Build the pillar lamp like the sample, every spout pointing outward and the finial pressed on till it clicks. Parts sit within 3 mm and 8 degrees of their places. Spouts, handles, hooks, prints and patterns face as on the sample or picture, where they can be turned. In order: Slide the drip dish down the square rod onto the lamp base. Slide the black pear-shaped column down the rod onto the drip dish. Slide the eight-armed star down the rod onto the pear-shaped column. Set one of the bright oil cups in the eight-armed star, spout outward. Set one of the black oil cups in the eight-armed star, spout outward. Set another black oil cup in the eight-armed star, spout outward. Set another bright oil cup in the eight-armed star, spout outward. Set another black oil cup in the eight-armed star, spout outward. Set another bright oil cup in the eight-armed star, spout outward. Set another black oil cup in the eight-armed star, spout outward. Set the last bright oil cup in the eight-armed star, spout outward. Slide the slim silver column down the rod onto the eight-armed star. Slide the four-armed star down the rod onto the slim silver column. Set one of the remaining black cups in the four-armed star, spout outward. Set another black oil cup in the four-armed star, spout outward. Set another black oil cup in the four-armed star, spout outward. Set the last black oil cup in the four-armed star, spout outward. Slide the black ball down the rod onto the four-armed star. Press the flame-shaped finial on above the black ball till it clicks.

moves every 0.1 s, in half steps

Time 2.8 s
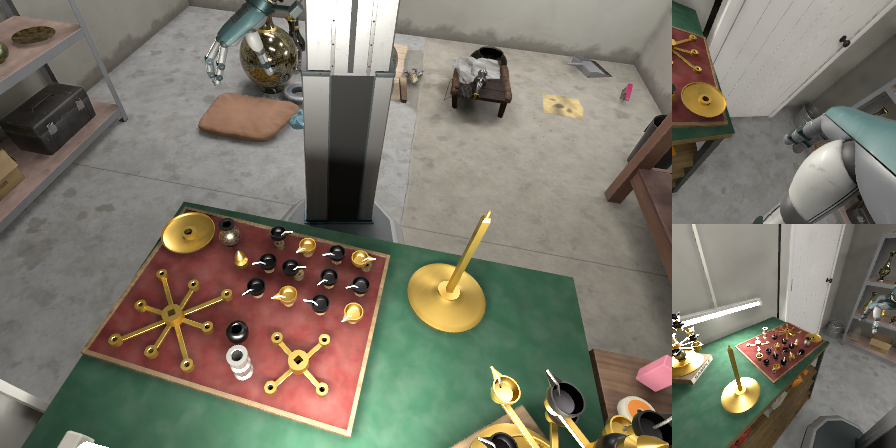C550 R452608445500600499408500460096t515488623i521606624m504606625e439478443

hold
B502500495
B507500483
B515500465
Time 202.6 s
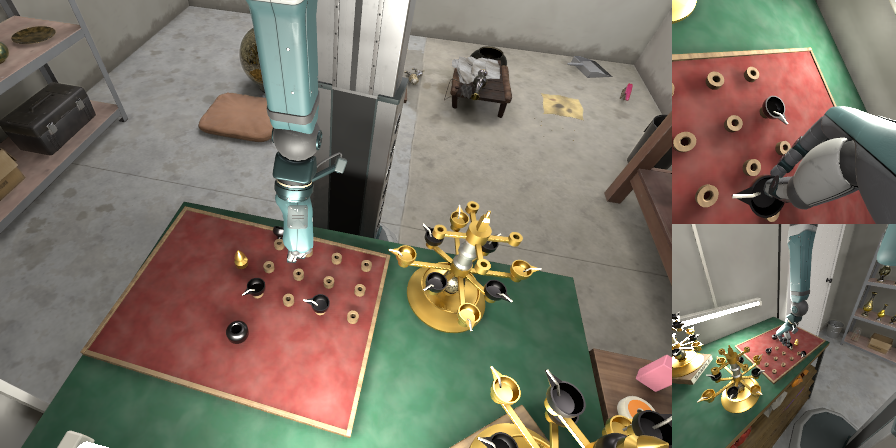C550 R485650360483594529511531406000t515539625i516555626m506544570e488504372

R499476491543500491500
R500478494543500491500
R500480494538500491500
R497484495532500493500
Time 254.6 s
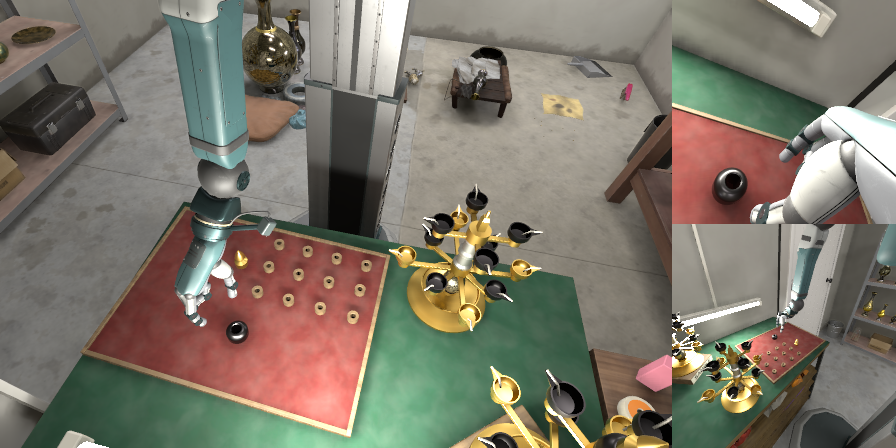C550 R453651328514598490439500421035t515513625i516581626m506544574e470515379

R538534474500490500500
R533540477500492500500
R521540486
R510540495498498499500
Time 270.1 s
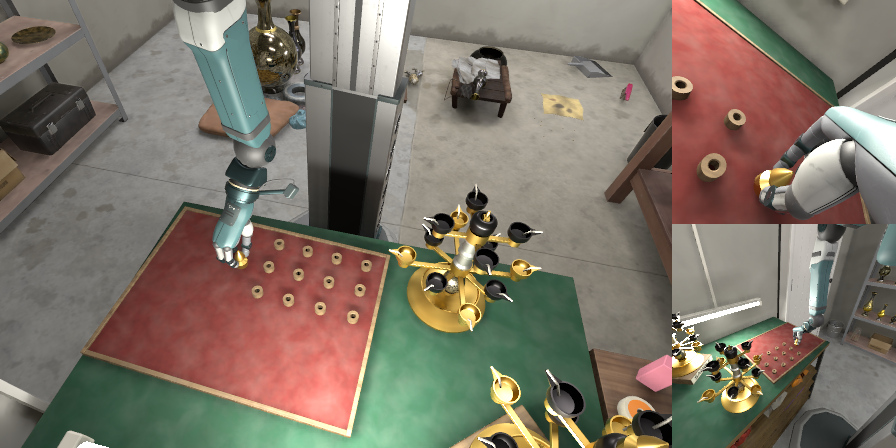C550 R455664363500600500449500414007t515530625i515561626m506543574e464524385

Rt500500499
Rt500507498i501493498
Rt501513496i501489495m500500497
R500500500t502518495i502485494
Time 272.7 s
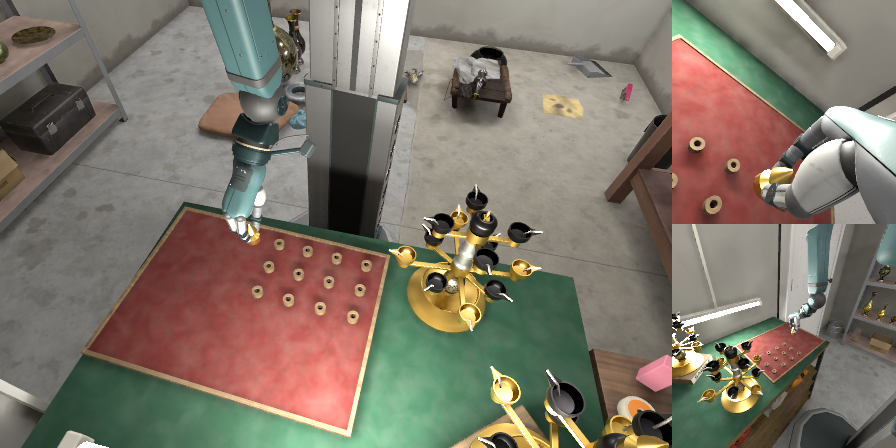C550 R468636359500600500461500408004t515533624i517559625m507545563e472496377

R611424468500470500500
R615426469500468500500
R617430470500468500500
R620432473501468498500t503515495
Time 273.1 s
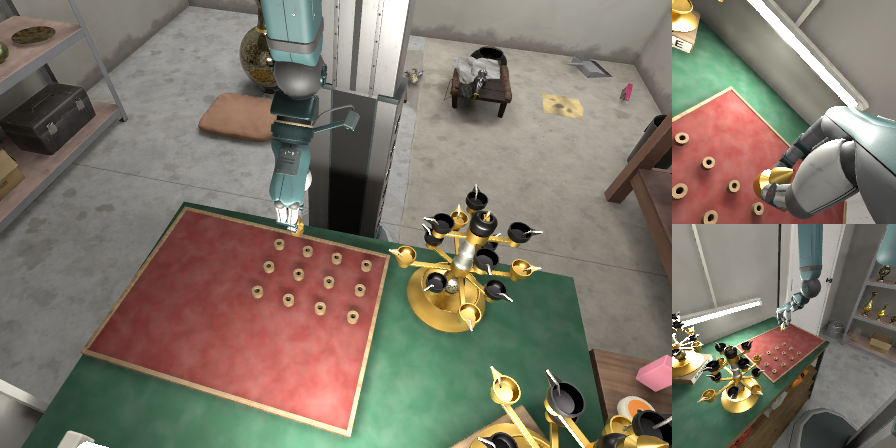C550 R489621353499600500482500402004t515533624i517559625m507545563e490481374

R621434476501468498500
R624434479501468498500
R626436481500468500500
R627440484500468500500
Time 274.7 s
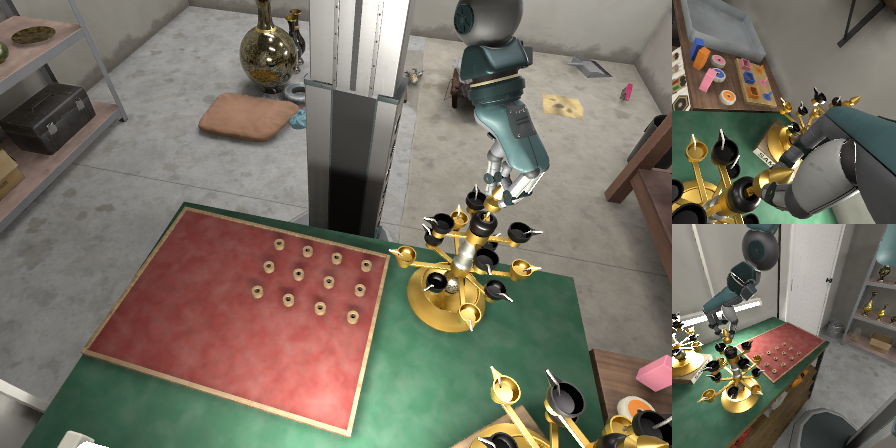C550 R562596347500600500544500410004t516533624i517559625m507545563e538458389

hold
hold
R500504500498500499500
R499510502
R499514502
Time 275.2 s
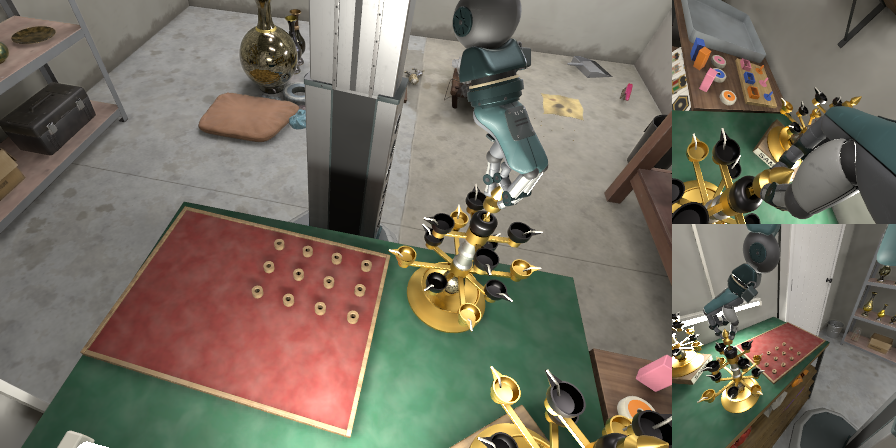C550 R563598347500600500544500410004t516533624i517559625m507545563e538459389

R500512500
R500512500
R500510500
R500508500
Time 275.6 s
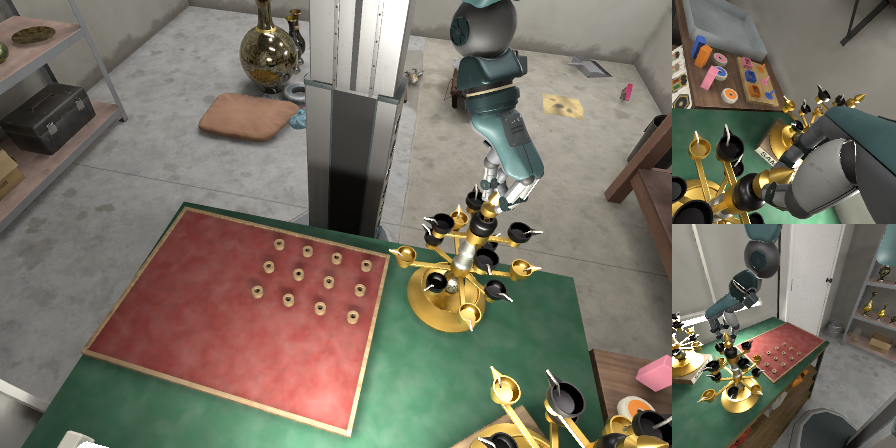C550 R563600347500600500544500410004t516533624i517559625m507545563e539461388

R498508499
hold
hold
hold
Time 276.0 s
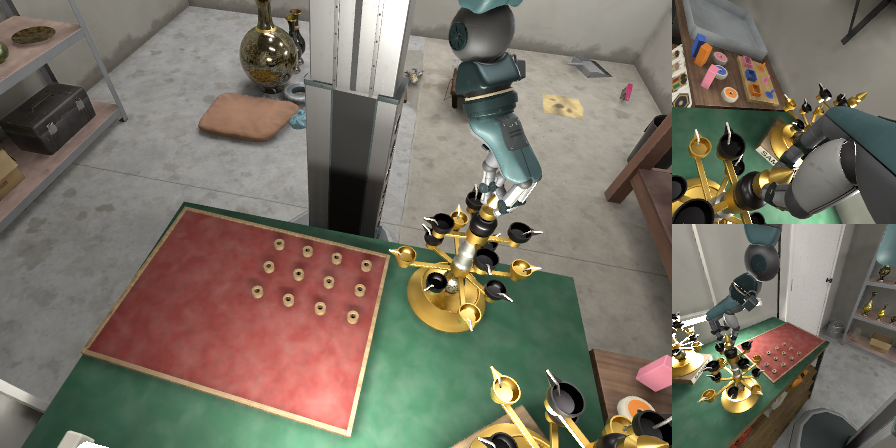C550 R562601347500600500544500410004t517533624i517559625m507545563e539463387

R500504500t504526490i504475489m500500501
R500510500t505538480i507463478
R500514500t506540478i509461476
R500514500t505540478m500500499
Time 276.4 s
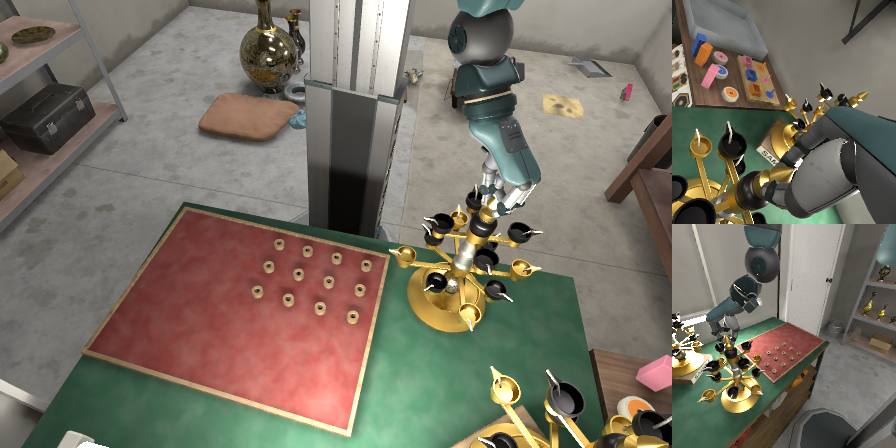C550 R563602347500600499544499410002t517535624i516559625m507545564e539464387

R500520500i509460475
R500526500
R500530500t504539478
R500534500
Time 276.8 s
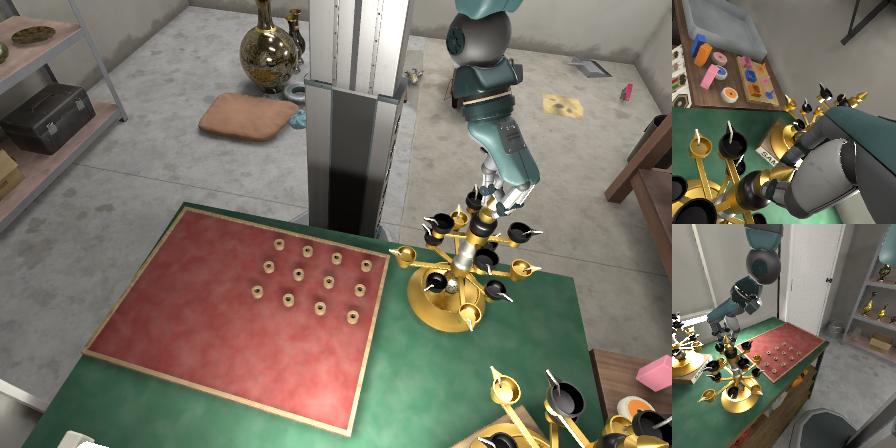C550 R563603347501600498544498410002t518535623i516559625m507545563e539465386

R500540500
R500544500
hold
hold
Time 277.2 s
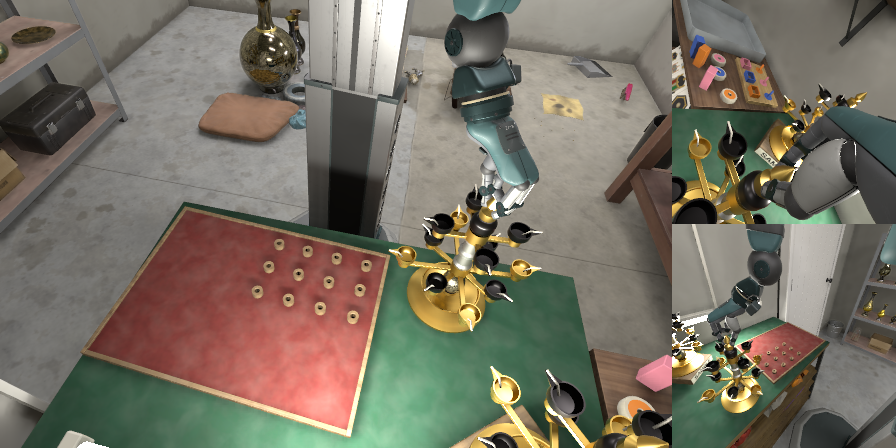C550 R563603347501600497544497410002t517535623i516559625m507545563e539465386

R500536500
R498528499
R498518499
R500508500
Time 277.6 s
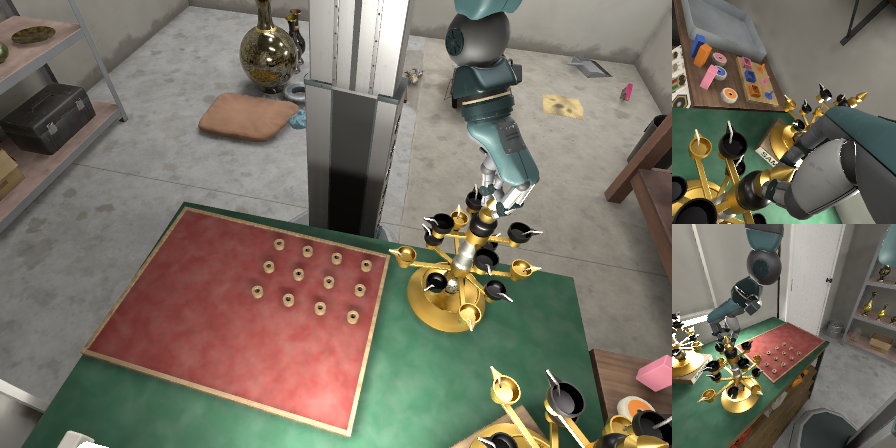C550 R563603347501600498544498410002t518535623i516559625m507545563e539465386

R500500500
R500492500
hold
R500492500
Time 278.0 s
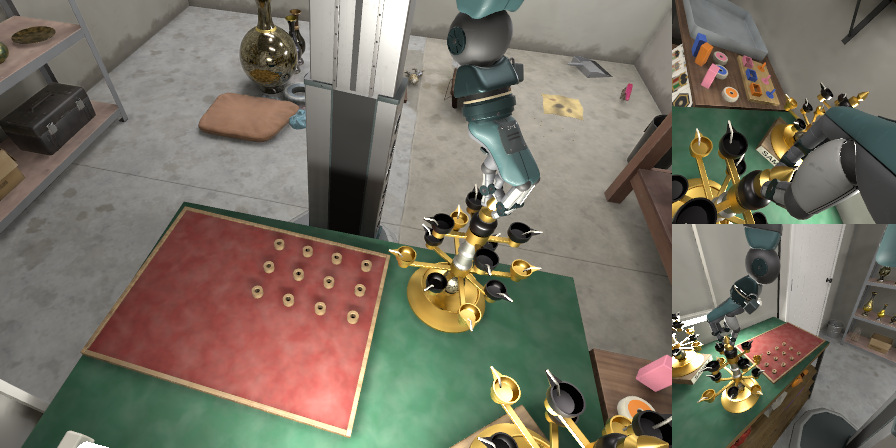C550 R563603347500600499544499410002t518535623i516559625m507545563e539464387

hold
hold
Rt501521492i504477491
Rt500501500i500500501
R500494500t500498500i499502500
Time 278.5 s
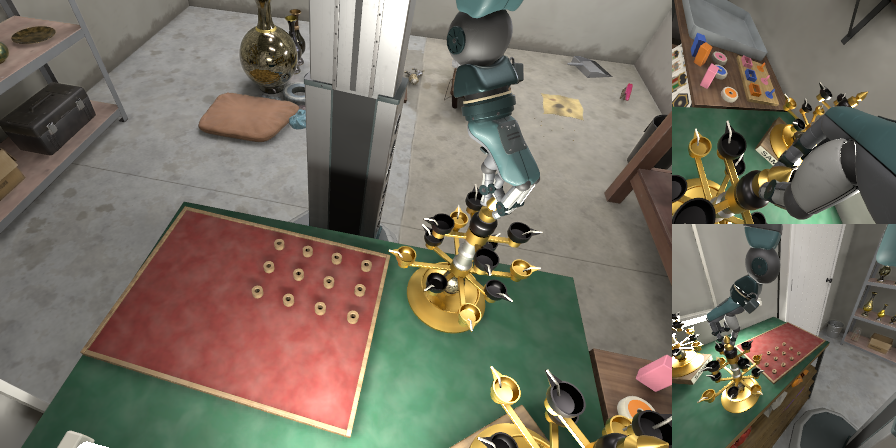C550 R562602347500600499544499410004t518533624i517559626m507545563e539464387

Rt499497499i498504499
Rt499491500i499510499m500500502
Rt498486500i500516499m500497504
Rt497486500i500512500m500499507
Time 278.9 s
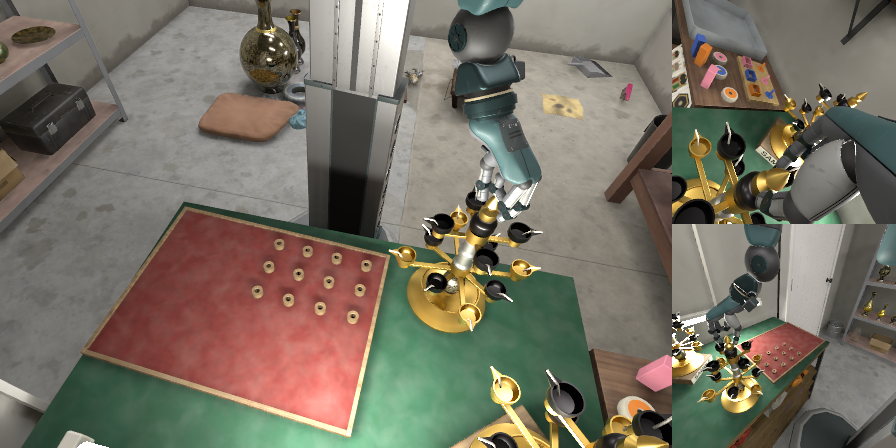C550 R562602347500600499544499410021t517522624i515572625m507543566e539463387

Rt498494500i500505500m500500506
Rm500500506
Rt500502500m500500505
hold
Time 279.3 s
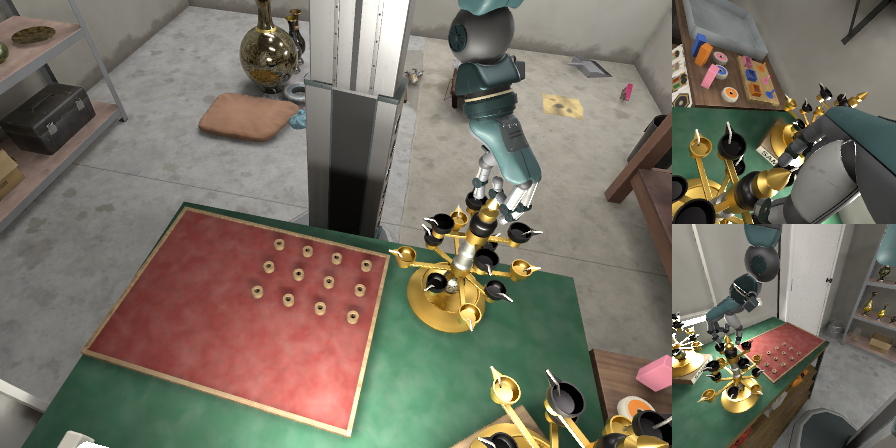C550 R563602347500600500544500410025t515518624i515574625m507543573e539463387

hold
R500492500
R500480500
R500464500
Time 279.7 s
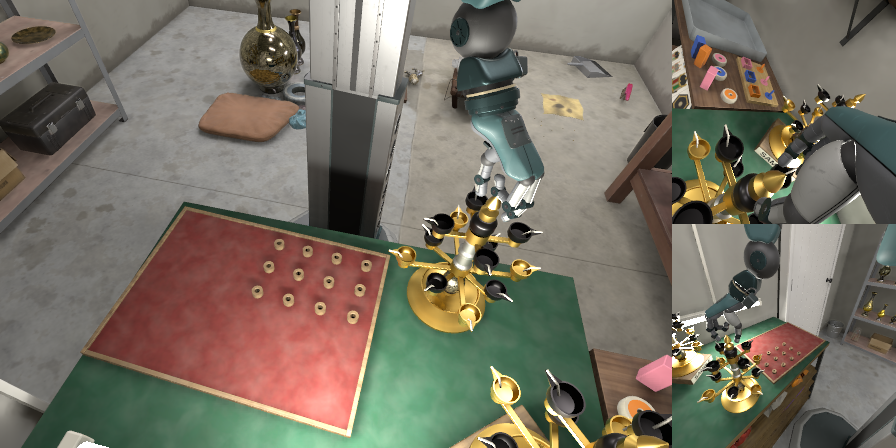C550 R563599347500600500544500410025t515519624i515574625m507543574e539461388

R499448502
R489440509504506499500
R472442523511514497500
R449456542522526497500
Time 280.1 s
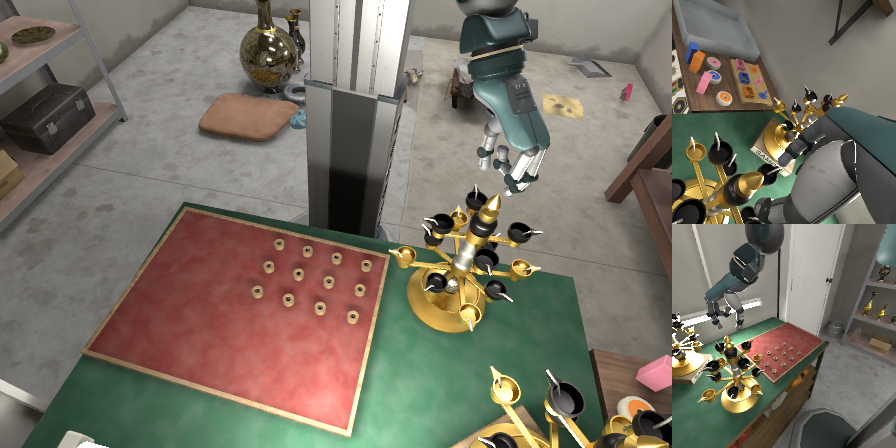C550 R559588350502600504538503408025t515519624i515574625m507543574e535451393

R427478563531538495500
R415500576535548494500
R411516581537552495500
R419526575535548496500
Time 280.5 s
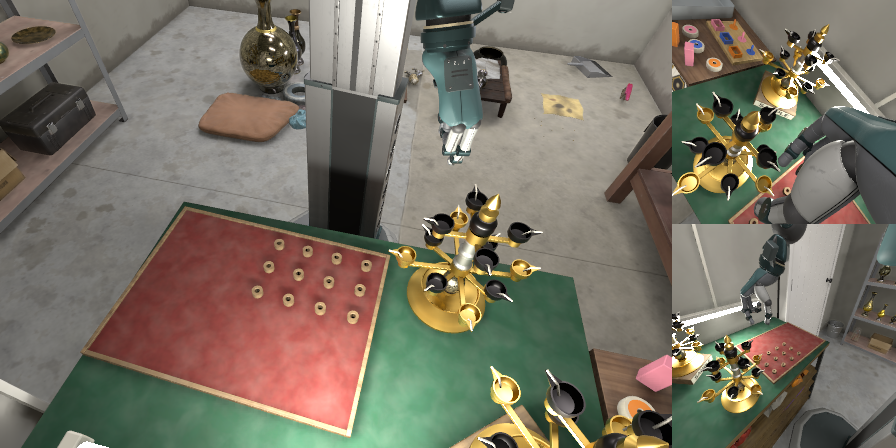C550 R543588366511596526507526404025t515519624i515574625m507543574e527444396

R428532567530544499500
R446530552523534499500
R461524536515524499500
R477514520508514501500
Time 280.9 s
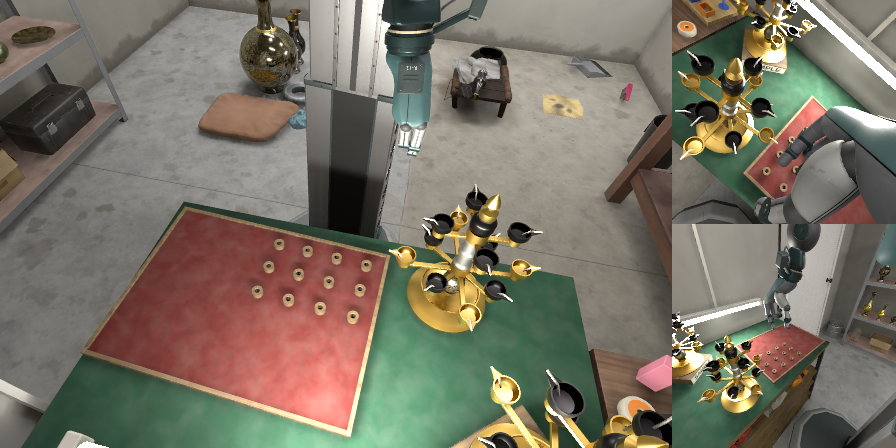C550 R534593376519591536486539409025t515519624i515574625m507543574e523446392

hold
hold
R498500499
hold
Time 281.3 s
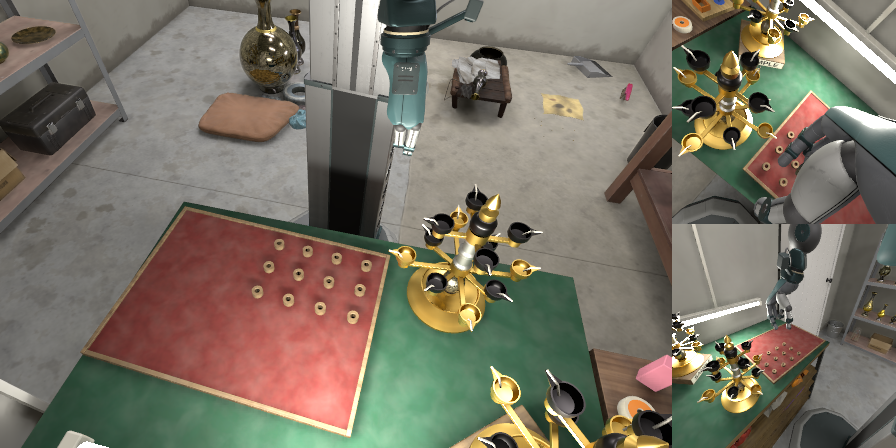C550 R533594377519591537485540409025t515519624i515574625m507543574e522447392

hold
hold
hold
hold
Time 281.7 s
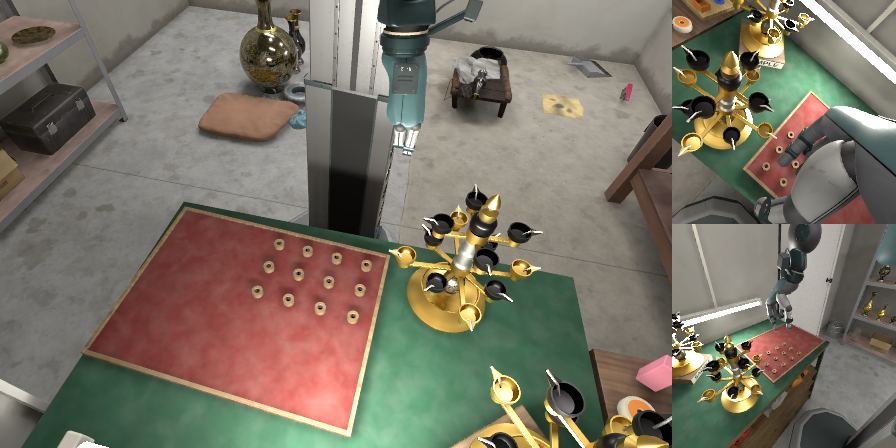C550 R533594377519591537485540409025t515519624i515574625m507543574e522447392

done
